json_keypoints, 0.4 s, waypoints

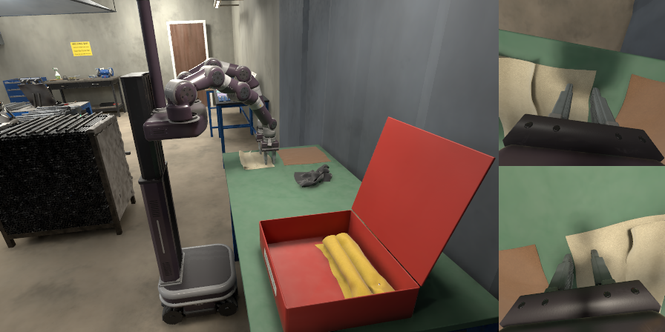R 474 67 13, 0 0 -100, -100 1 0, 35. L 474 236 13, 0 0 -100, 100 -1 0, 35. Base. Camera 182 -1377 631, 11 91 -40, 99 -14 -4
{"right": {"points": [474.5, 66.9, 133.1, 501.5, 66.6, 13.0, 446.5, 67.1, 13.2]}, "left": {"points": [474.2, 235.7, 133.2, 501.1, 235.4, 13.1, 446.3, 236.0, 13.3]}, "base": [0.0, 0.0, 0.000]}

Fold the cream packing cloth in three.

{"right": {"points": [475.1, 66.0, 128.2, 499.8, 66.1, 8.2, 450.4, 66.6, 8.2]}, "left": {"points": [474.3, 235.4, 130.5, 498.8, 235.4, 10.5, 449.7, 235.9, 10.5]}, "base": [0.0, 0.8, 0.000]}
